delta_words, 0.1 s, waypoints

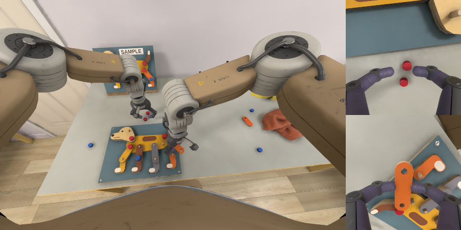R 13 501 191, 0 100 0, -67 0 -74, 22, tips 0 -20 129, 0 19 130. L -153 519 363, 0 100 0, -100 0 0, 30, tips 0 24 130, 0 -23 131. Base. Head 0 53. Camera 552, 0 80 59, 100 0 0

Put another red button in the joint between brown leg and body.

R left 2 cw 1 close 15t500509496i500485493 L left 2 down 1 tipaway 0 close 1t500500500i500500500 B494574415 E501500
